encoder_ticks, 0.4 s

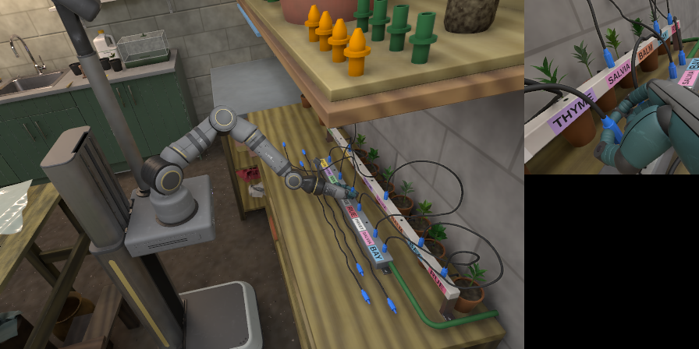R joints -36 67 -44 96 27 -29 100, 676 -49 64, 86 27 -43, 30 -95 2, 1, tips 14 29 89, 15 48 91, 6 38 52. Torso joints 574. Base. Camera 316 -849 814, 5 80 -60, 98 -16 -13
1644,2808,1542,3141,2360,1721,3186,1,14,29,89,15,48,91,6,38,52,574,0,0,2048

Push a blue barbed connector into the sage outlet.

1643,2831,1542,3126,2380,1706,3183,0,17,46,79,19,31,79,6,38,52,574,0,0,2048
